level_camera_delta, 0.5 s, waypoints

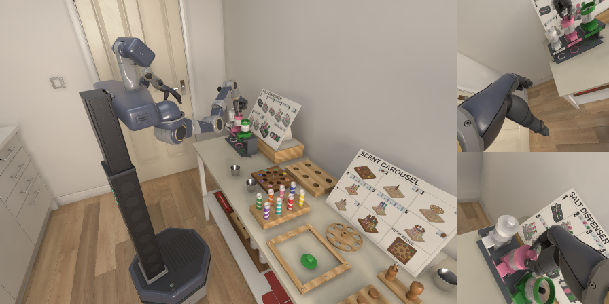R 50 551 1426, 0 100 -1, 59 1 81, 9, tips 16 28 125, 16 59 125, 7 45 63, -10 43 56, -22 42 50. L -388 479 1446, 0 100 0, -79 0 -62, 96, tips 15 12 123, 21 -106 124, 4 -106 125, -13 -107 122, -28 -104 102. Base. Camera 803, -2 51 86, 100 4 0

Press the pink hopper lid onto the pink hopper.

R500496500500500500491t500505499i500495499m500500500r500499500l500500500 L500500500500500500500 B500500500
